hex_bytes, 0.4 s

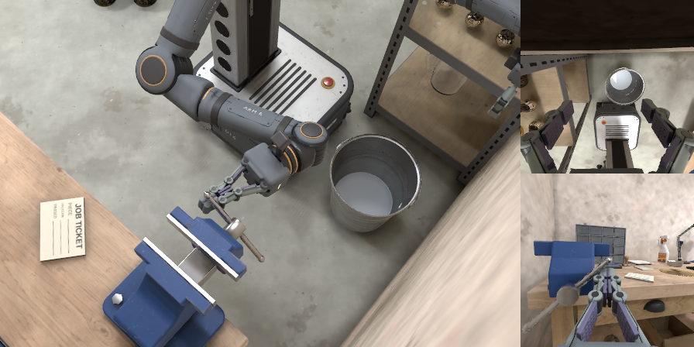R -69 849 328, -76 -25 -60, -62 0 78, 0. L 581 1080 675, 0 100 0, -66 0 -75, 106. Camera 1795, 1 91 41, 100 -2 0

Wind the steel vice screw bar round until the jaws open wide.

8593C1730800800800FFF8017FE803800800800000
